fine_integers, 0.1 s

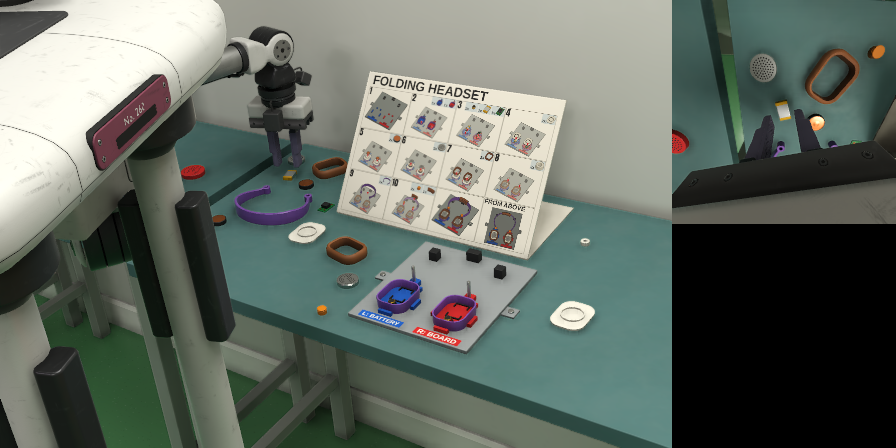R 868 14 776, -1 -1 -100, -5 -100 1, 30. Base. Camera -642 -601 1546, 82 29 -49, 27 -96 -10
86805,1393,77551,31317,-759,-178,2976,0,0,0

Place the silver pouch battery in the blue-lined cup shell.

86997,1374,76651,31338,-773,-90,2976,-7,-5,0
